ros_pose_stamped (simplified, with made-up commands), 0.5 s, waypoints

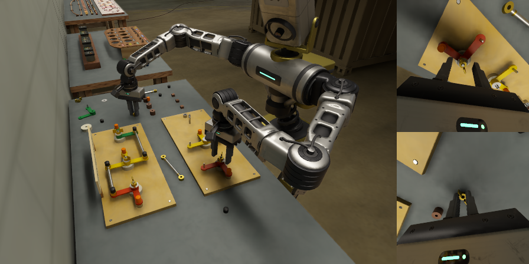R 462 -430 874, 0 0 -100, 67 -74 -1, 15. L 332 61 918, 1 -1 -100, 28 -96 1, 47. Base. Camera 738 610 1496, -41 -71 -58, -86 51 -1
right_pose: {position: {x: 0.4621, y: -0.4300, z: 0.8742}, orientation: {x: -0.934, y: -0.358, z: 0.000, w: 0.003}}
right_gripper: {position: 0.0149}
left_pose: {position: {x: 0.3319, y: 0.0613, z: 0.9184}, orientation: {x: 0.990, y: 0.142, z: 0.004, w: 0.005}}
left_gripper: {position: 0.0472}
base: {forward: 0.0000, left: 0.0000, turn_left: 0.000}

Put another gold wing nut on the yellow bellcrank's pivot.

right_pose: {position: {x: 0.4601, y: -0.4247, z: 0.9227}, orientation: {x: -0.934, y: -0.358, z: 0.000, w: 0.003}}
right_gripper: {position: 0.0074}
left_pose: {position: {x: 0.3347, y: 0.0681, z: 0.9542}, orientation: {x: 0.990, y: 0.142, z: 0.004, w: 0.005}}
base: {forward: 0.0001, left: 0.0001, turn_left: 0.000}
